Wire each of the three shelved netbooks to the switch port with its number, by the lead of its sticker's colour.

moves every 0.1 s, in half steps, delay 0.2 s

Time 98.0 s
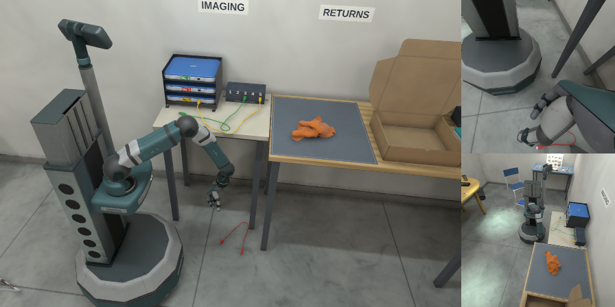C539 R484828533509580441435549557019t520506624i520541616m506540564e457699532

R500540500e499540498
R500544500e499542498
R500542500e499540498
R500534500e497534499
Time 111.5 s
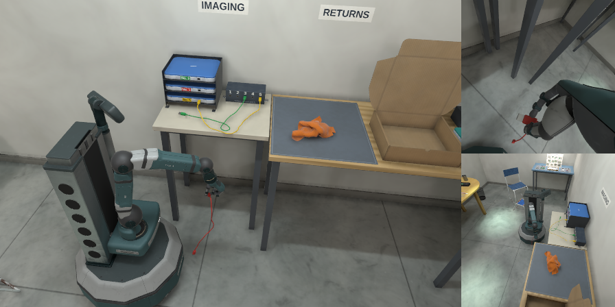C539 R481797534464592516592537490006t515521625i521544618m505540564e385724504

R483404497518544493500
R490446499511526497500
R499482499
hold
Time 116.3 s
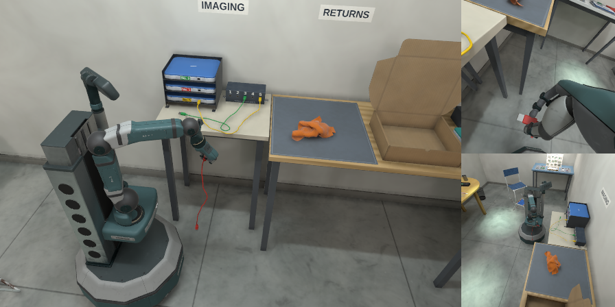C539 R477742535480590540585536461006t515521625i521544618m505540564e375693502

R501456499e500456500
R501454499e500456500
R500456500e500456500
R500458500e500456500
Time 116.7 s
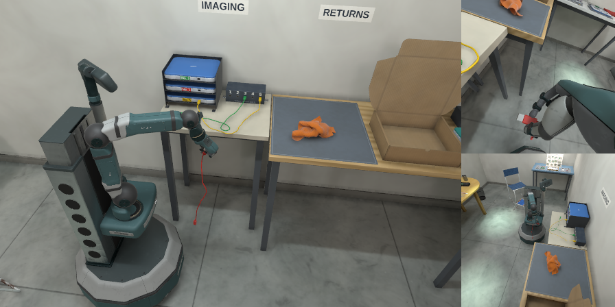C539 R478733534480590540585536461006t515521625i521544618m505540564e375684502

R500456500e500456500
R499456499e500456500
R499458499e500456500
R500456500e500456500
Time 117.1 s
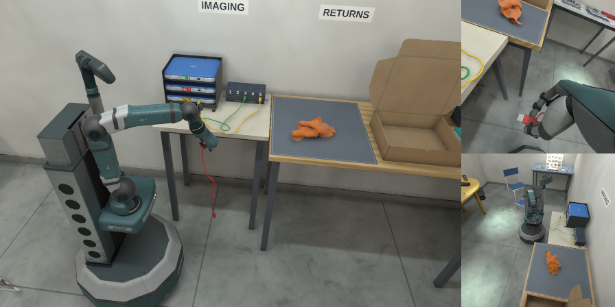C539 R478724535480590540585536461006t515521625i521544618m505540564e375675502

R500456500e500456500
R500454500e500456500
R501456499e500456500
R501456499e500456500
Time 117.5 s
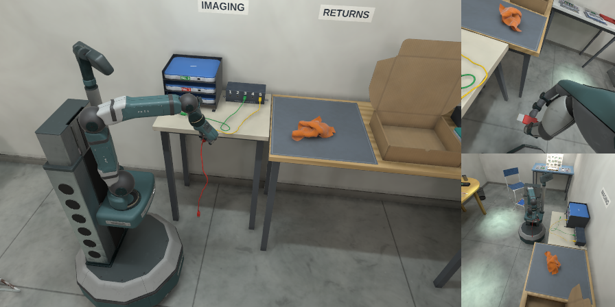C539 R477715535480590540585536461006t515521625i521544618m505540564e375665502

R500458500e500456500
R500456500e500456500
R500456500e500456500
R499456499e500456500
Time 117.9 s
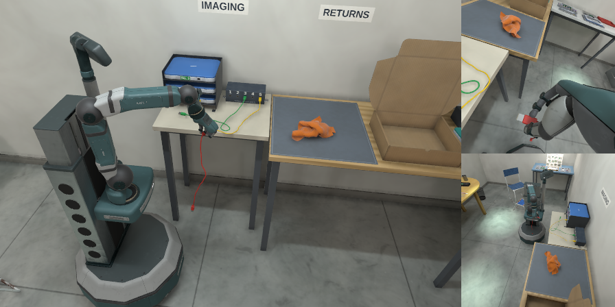C539 R478706535480590540585536461006t515521625i521544618m505540564e375656502

R500454500e500456500
R500456500e500456500
R500456500e500456500
R499458499e500456500
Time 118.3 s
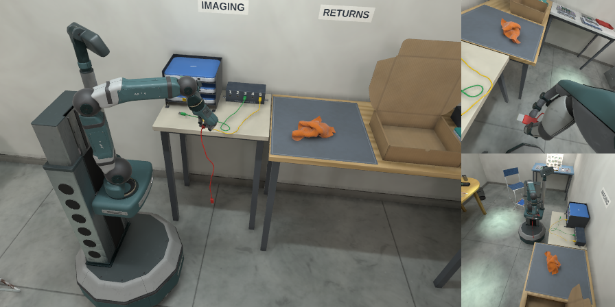C539 R478695535480590540585536461006t515521625i521544618m505540564e375647502

R500456500e500456500
R501456499e500456500
R501456499e500456500
R500458500e500456500
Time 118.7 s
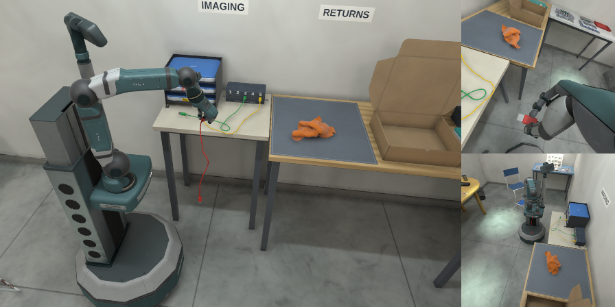C539 R477687535480590540585536461006t515521625i521544618m505540564e375638502

R500460500e500456500
R500466500e500456500
R499472499e500464500
R499480499e500476500
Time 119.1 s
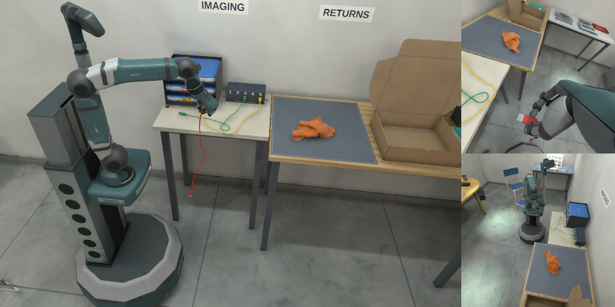C539 R478678535481590540585536461006t515521625i521544618m505540564e375628502

R500486500e500488500
Re500494500
R500496500
hold
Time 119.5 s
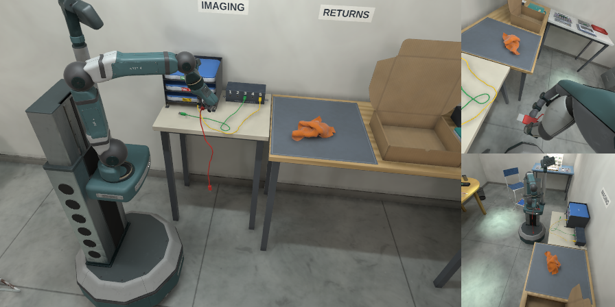C539 R478675535480590540585536461006t515521625i521544618m505540564e375625502

hold
hold
hold
R501494499e500494500
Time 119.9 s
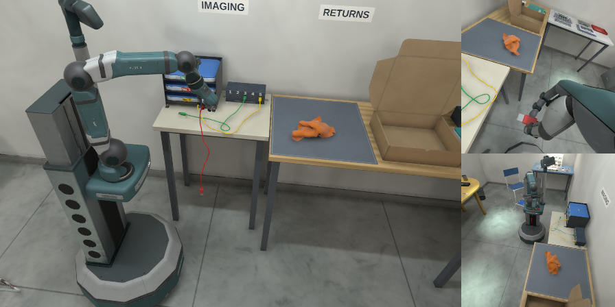C539 R477675535480590540585536461006t515521625i521544618m505540564e375625502

R501486499e500486500
R500476500e500474500
R499466499e500466500
R499456499e500460500
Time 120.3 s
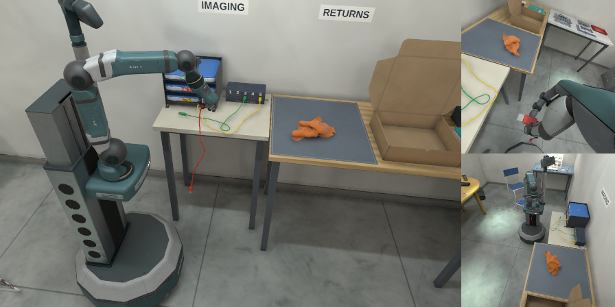C539 R478673534481590540585536461006t515521625i521544618m505540564e375622502

R500448500e500458500
R500448500e500456500
R500452500e500456500
R501456499e500456500
